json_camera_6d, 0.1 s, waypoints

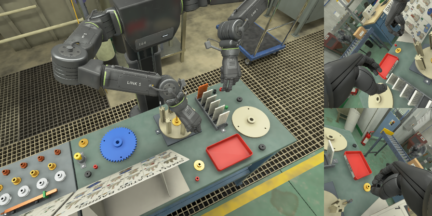R 111 71 715, 6 57 82, 79 47 -39, 7, tips 13 29 104, 19 46 105, 5 50 105, -8 36 47, -18 35 43. L 245 -92 754, 5 56 83, -6 -82 56, 29, tips 12 -18 105, 19 -60 105, 5 -60 105, -8 -34 55, -18 -32 50. Base. Camera 824, -6 -56 -82
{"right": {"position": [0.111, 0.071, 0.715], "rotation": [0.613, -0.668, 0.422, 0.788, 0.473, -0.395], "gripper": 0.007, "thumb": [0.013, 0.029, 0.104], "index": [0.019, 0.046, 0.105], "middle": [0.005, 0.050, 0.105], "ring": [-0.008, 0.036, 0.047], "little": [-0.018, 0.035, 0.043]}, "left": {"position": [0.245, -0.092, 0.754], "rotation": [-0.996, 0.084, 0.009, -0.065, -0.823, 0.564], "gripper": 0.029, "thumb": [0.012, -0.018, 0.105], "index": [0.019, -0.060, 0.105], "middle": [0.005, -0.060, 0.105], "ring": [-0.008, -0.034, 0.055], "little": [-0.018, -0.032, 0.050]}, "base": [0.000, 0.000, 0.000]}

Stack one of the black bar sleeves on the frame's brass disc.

{"right": {"position": [0.087, 0.002, 0.710], "rotation": [0.474, -0.744, 0.471, 0.878, 0.361, -0.313], "gripper": 0.000, "thumb": [0.012, 0.038, 0.101], "index": [0.019, 0.044, 0.104], "middle": [0.005, 0.043, 0.103], "ring": [-0.008, 0.035, 0.048], "little": [-0.018, 0.035, 0.043]}, "left": {"position": [0.245, -0.092, 0.754], "rotation": [-0.996, 0.085, 0.009, -0.065, -0.823, 0.564], "gripper": 0.029, "thumb": [0.012, -0.018, 0.105], "index": [0.019, -0.060, 0.105], "middle": [0.005, -0.060, 0.105], "ring": [-0.008, -0.034, 0.055], "little": [-0.017, -0.032, 0.050]}, "base": [0.000, 0.000, 0.000]}
